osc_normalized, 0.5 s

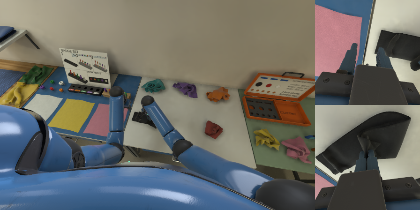R 462 132 855, 2 0 -100, -39 -92 -1, 6. L 485 310 892, 9 0 -100, -1 -100 0, 44. Base. Head 10 58. Camera 98 12 1644, 52 9 -85, 17 -98 0

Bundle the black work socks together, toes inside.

[0.047, 0.055, -0.150, -0.006, 0.039, 0.144, 0.88, 0.000, 0.000, 0.000, 0.000, 0.000, 0.000, 0.07, 0.000, 0.000, 0.000, 0.000, 0.000]
